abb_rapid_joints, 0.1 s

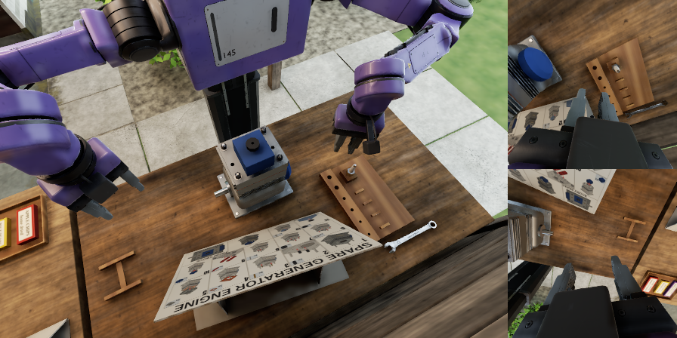R joints 149 87 51 120 -27 -135 59, 388 -383 1126, 0 0 -100, 42 -91 0, 60. L joints 76 43 105 117 -55 -123 -102, 426 114 1004, 0 -1 -100, 60 80 0, 24. Torso joints 798. Base. Camera 643 -215 1539, -43 16 -89, 42 91 -4
T_ROB_R: MoveAbsJ [148.7,87.1,51.4,119.6,-27.4,-134.7,58.7], vmax, fine, tool0;
T_ROB_R: g_MoveTo 60.3;
T_ROB_L: MoveAbsJ [75.7,42.6,104.9,116.8,-54.7,-122.6,-102.0], vmax, fine, tool0;
T_ROB_L: g_MoveTo 23.8;
Set_torso [797.7];
Set_base [0.0,0.0,0.0];

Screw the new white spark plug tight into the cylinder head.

T_ROB_R: MoveAbsJ [148.8,87.0,51.4,119.5,-27.3,-134.8,58.8], vmax, fine, tool0;
T_ROB_L: MoveAbsJ [70.2,49.0,103.4,115.8,-64.1,-115.5,-90.4], vmax, fine, tool0;
